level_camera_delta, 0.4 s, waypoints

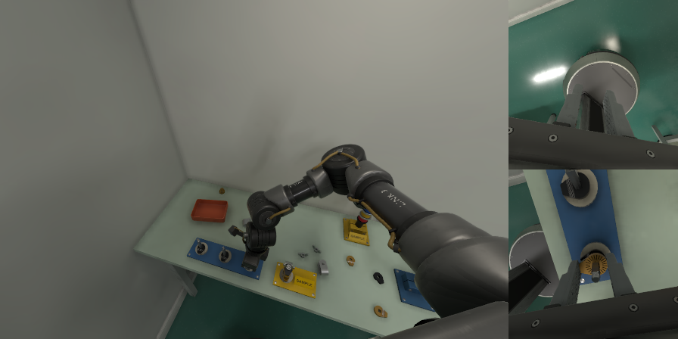R -15 695 286, -16 99 6, 29 -1 96, 35. L -283 729 -1, 0 100 0, 74 0 67, 30. Base. Camera 747, 0 67 74, 100 0 0

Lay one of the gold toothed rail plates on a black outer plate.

R500512500500500500465 L500500500
